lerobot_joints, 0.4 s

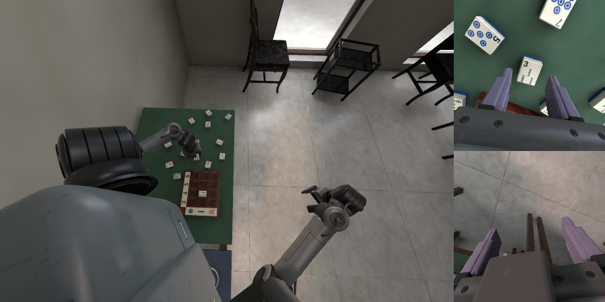R joints 21 -5 -14 84 1 -105 13, 535 -118 218, 0 0 -100, 0 -100 0, 94. L joints -35 22 22 104 -66 -57 -51, 181 416 54, 0 0 -100, 96 -27 0, 51. Torso joints 621. Base. Head 59 69. Camera 188 48 928, 18 31 -93, 86 -51 0
{"right_j1.pos": 21.3, "right_j2.pos": -5.1, "right_j3.pos": -13.9, "right_j4.pos": 83.5, "right_j5.pos": 1.5, "right_j6.pos": -105.4, "right_j7.pos": 13.4, "right_grip.pos": 100, "left_j1.pos": -35.1, "left_j2.pos": 22.1, "left_j3.pos": 22.2, "left_j4.pos": 104.0, "left_j5.pos": -66.0, "left_j6.pos": -56.6, "left_j7.pos": -50.7, "left_grip.pos": 54, "t1.pos": 621.0, "forward.pos": 0.0, "left.pos": 0.0, "turn_left.pos": 0.0, "pan.pos": 59.3, "tilt.pos": 68.7}

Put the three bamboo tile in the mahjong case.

{"right_j1.pos": 21.3, "right_j2.pos": -5.1, "right_j3.pos": -13.9, "right_j4.pos": 83.5, "right_j5.pos": 1.5, "right_j6.pos": -105.4, "right_j7.pos": 13.4, "right_grip.pos": 100, "left_j1.pos": -35.7, "left_j2.pos": 24.2, "left_j3.pos": 20.5, "left_j4.pos": 104.3, "left_j5.pos": -65.2, "left_j6.pos": -55.4, "left_j7.pos": -56.0, "left_grip.pos": 54, "t1.pos": 620.8, "forward.pos": 0.0, "left.pos": -0.1, "turn_left.pos": 0.0, "pan.pos": 59.3, "tilt.pos": 68.7}
